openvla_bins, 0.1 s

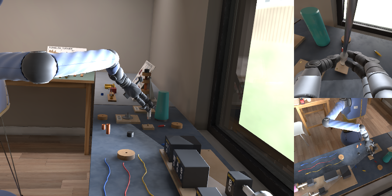R 6 47 1627, 61 65 45, 40 23 -89, 12, tips 0 -17 176, 15 17 178, -15 17 177. Base. Camera 529, 7 -97 -22

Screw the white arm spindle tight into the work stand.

128 128 128 128 128 128 0 128 128 128 128 128 128 128 128 128 128 128 128
